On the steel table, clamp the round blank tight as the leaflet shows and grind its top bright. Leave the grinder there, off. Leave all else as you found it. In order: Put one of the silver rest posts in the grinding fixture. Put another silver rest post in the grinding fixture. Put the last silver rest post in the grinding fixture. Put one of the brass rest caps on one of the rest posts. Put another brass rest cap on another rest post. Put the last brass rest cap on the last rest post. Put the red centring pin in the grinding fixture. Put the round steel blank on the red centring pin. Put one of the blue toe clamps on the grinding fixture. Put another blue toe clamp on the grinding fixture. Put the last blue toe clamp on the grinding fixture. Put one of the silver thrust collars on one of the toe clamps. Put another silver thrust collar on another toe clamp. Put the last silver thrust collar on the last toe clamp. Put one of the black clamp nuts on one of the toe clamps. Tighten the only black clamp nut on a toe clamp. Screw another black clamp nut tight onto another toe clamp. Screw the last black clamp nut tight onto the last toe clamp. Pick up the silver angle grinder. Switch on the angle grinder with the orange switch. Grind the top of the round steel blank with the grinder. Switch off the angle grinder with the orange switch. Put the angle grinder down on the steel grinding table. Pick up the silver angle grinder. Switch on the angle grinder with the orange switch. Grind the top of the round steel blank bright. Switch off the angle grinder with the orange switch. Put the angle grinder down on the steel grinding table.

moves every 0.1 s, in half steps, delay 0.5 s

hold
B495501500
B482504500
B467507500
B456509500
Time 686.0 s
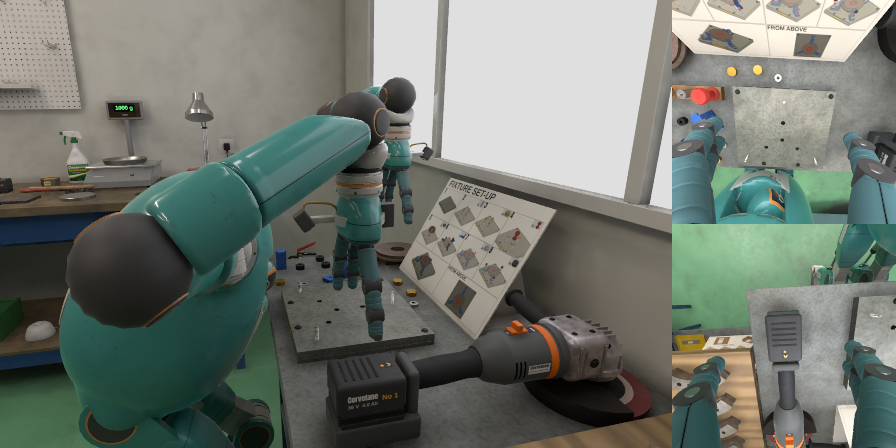C515 R505561383500600500476500597126t500425646i512574647m488574647e457530333 L530550475501600500524500403126t500575645i512426647m488426647e495505540

B454509500
B461508500
B475505500
hold
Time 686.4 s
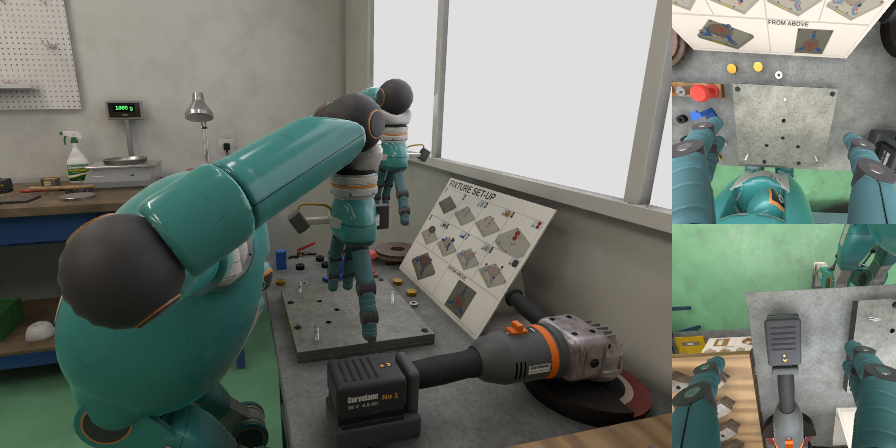C515 R501561383499600500476500597126t500425646i512574647m488574647e454530333 L526551475500600500524500403126t500575645i512426647m488426647e492505540

B500503497
B501507493
B498512488
B496516483
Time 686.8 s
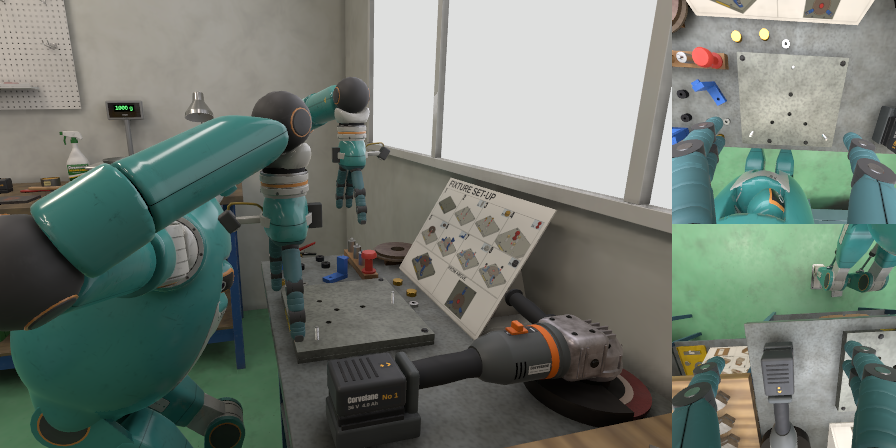C515 R480561382500600500476500597126t500425646i512574647m488574647e435530332 L505550474501600500524500403126t500575645i512426647m488426647e473505539

B495520479
B495524476
B494527472
B493530469
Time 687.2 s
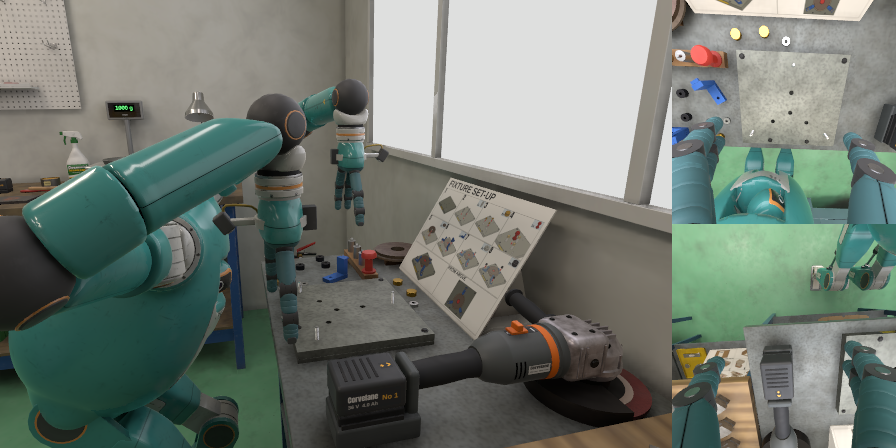C515 R478561383500600500478500598126t500425646i512574647m488574647e429530334 L505551475500600500522500402126t500575645i512426647m488426647e471505540

B493533466
B493535464
B493536463
B492537462
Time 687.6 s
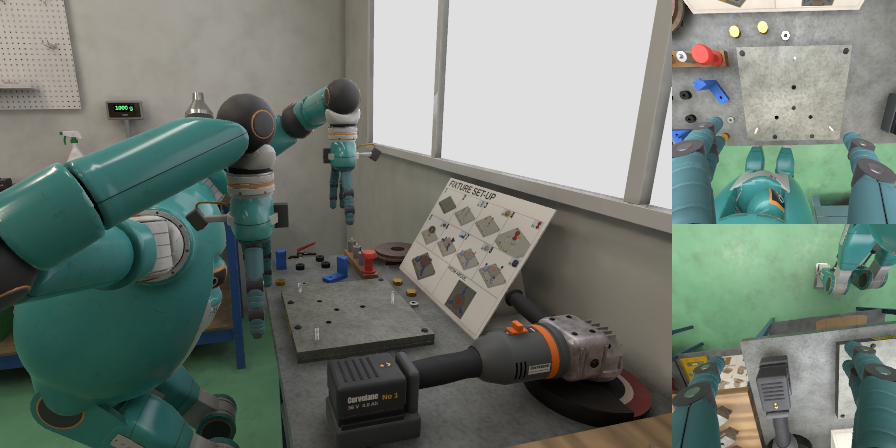C515 R469561386500600500484500599126t500425646i512574647m488574647e419530339 L501551476500600500516500401126t500575645i512426647m488426647e472505543

B492537461
B493537461
B493537462
B493536463
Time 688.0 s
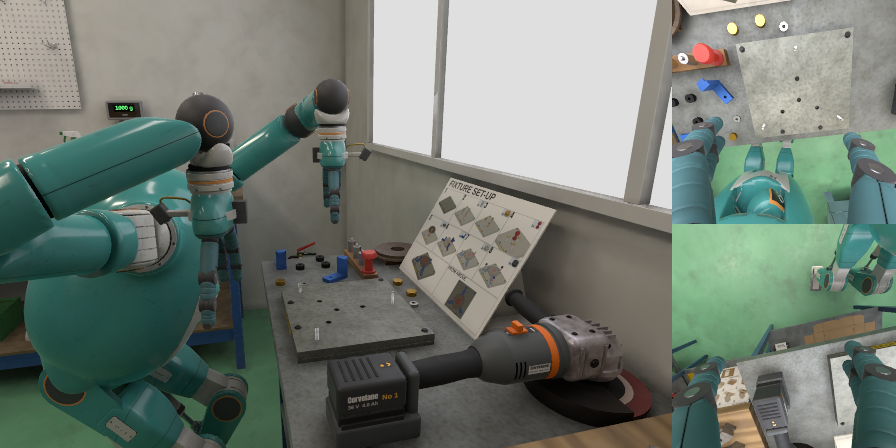C515 R454561393500600500495500600126t500425646i512574647m488574647e400530350 L495550479500600500505500400126t500575645i512426647m488426647e473505548

B493534465
B493531468
B494528470
B495526473
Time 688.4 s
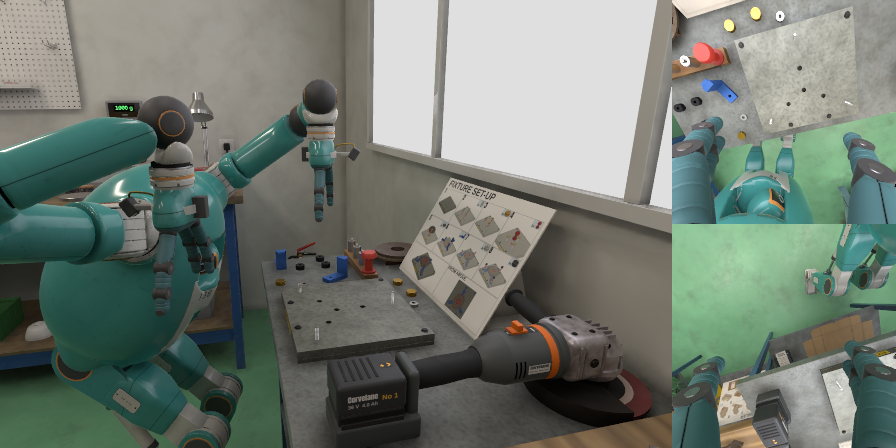C515 R438561402500600500506500600126t500425646i512574647m488574647e380530366 L490550482501600500493500400126t500575645i512426647m488426647e476505553

B495522477
B496518481
B497514486
B498510490
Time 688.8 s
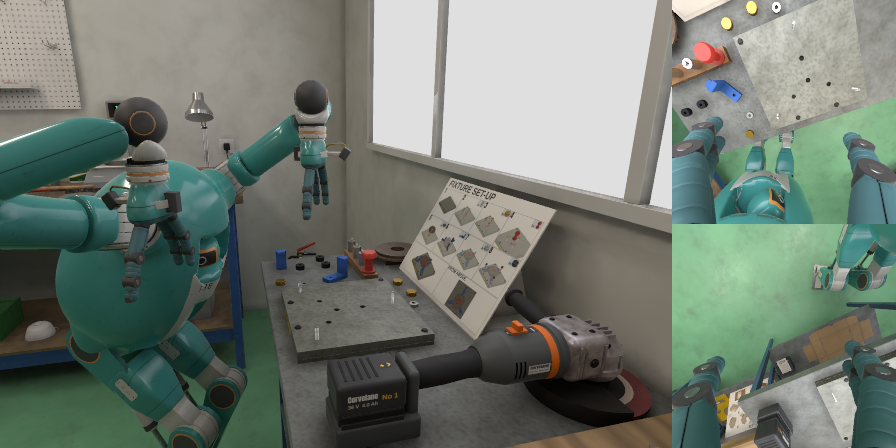C515 R424561412500600500518500598126t500425646i512574647m488574647e360530385 L485550486501600500482500402126t500575645i512426647m488426647e480505559

B499505494
hold
hold
hold
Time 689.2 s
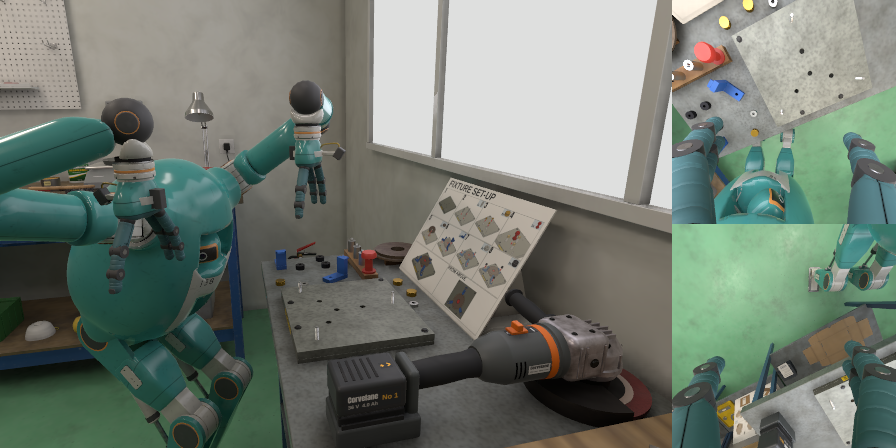C515 R418561418500600500523500597126t500425646i512574647m488574647e353530394 L482550488501600500477500403126t500575645i512426647m488426647e481505561

hold
hold
L508510512500504500500t500492500i500508500m500508500
L519522529500510500500t500488500i500512500m500512500
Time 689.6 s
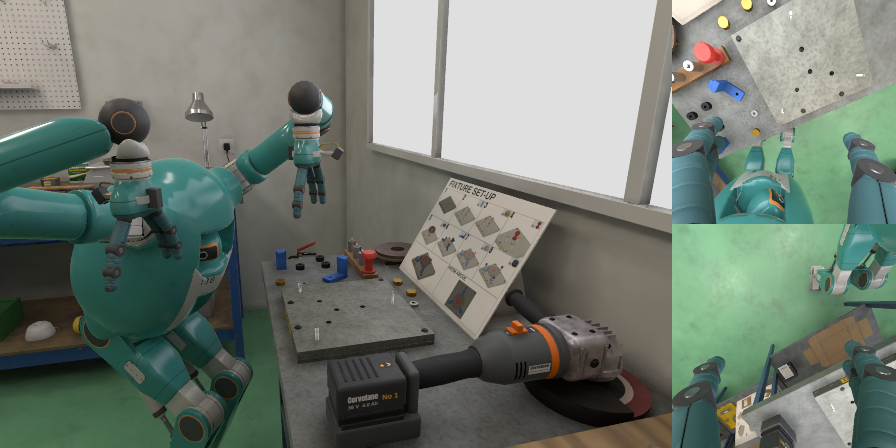C515 R417561419500600500525500597126t500425646i512574647m488574647e351530397 L482550489500600500475500403126t500575645i512426647m488426647e482505562

L537538553500516500500t500489500i500511500m500511500
L550552573500522500500t500491500i500511500m500511500
L557562586500526500500t500493500i500511500m500511500
L558564591500528500500t500494500i500511500m500511500e524540593
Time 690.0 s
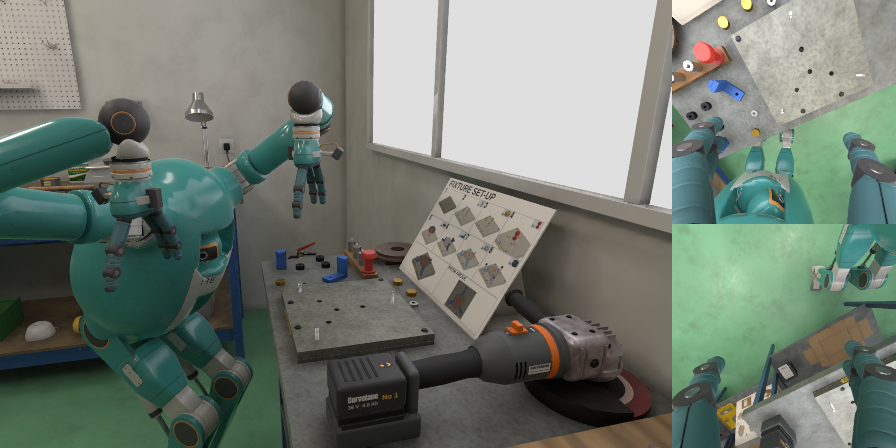C515 R417561419500600500525500597126t500425646i512574647m488574647e351530397 L482551489501600500475500403126t500575646i512426647m488426647e482505562

L560564589500528500500t500494500i500511500m500511500e516540590
L560564589500528500500t500494500i500511500m500511500e511542584
L560564589500526500500t500493500i500511500m500511500
L559562588500526500500t500492500i500511500m500511500
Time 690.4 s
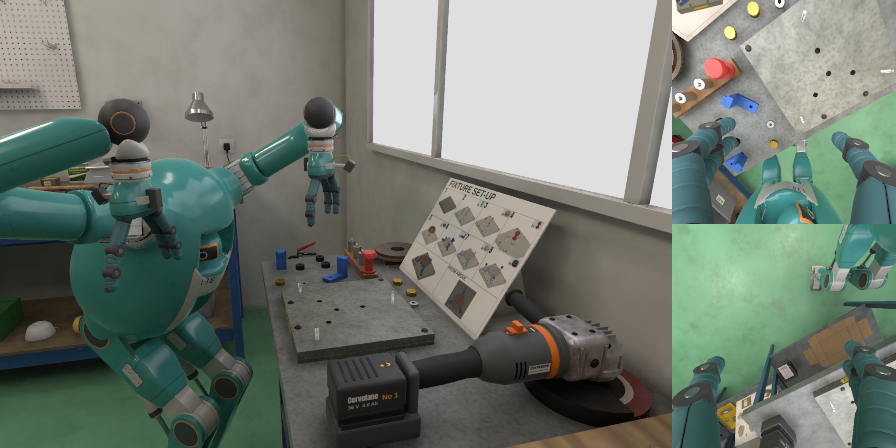C515 R417561419500600500525500597126t500425646i512574647m488574647e351530397 L492562504501600500459500409099t500560646i512443647m488443647e490513578

L553558579501524501500t500491500i500512500m500512500
L545550568501522501500t500491500i500512500m500512500
L531534548501516499500t500491500i500511500m500511500
L519518529501508499500t500491500i500506500m500506500
